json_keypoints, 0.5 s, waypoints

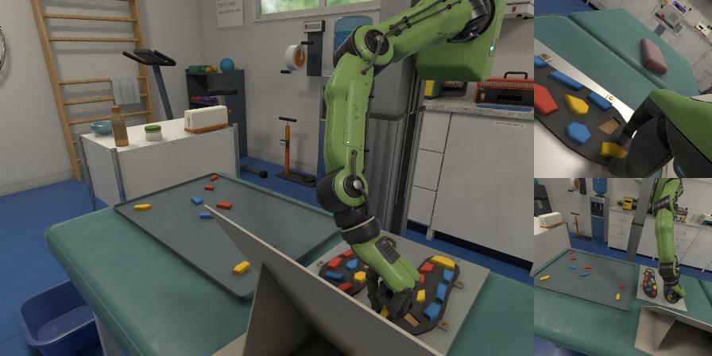R 172 -659 34, -2 -2 -100, 100 -1 -2, 11, tips 16 27 125, 16 61 125, 7 45 63, -10 43 56. Base. Camera 322 -1120 452, -64 68 -36, 74 68 -2
{"arm": {"points": [174.9, -657.3, 154.4, 156.6, -659.2, 34.8, 187.8, -659.6, 34.1], "thumb": [15.6, 27.1, 124.6], "index": [16.4, 61.3, 124.9], "middle": [6.8, 45.4, 62.9], "ring": [-9.9, 42.9, 55.8]}, "base": [0.0, 0.0, 0.000]}

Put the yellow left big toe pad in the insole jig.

{"arm": {"points": [175.4, -660.2, 159.8, 155.2, -658.9, 40.3, 188.8, -659.3, 39.3], "thumb": [15.6, 27.8, 124.6], "index": [14.9, 68.0, 126.2], "middle": [6.8, 44.6, 63.5], "ring": [-9.9, 42.1, 56.5]}, "base": [0.2, 0.0, 0.000]}
